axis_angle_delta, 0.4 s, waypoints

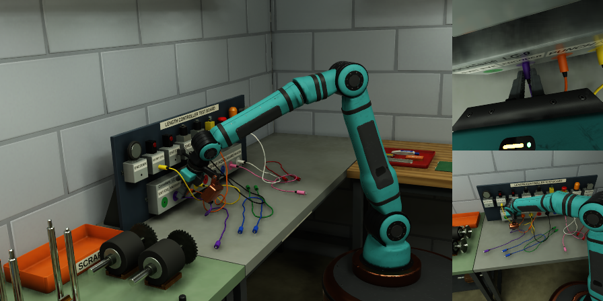R 592 570 66, 51 11 -86, 21 -98 0, 13. Camera -695 1761 668, 64 -72 -25, -75 -66 -5

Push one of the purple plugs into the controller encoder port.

position: -0.1 0.0 0.0; rotation: -0.14 0.17 -0.98 0.5; gripper: 3.2
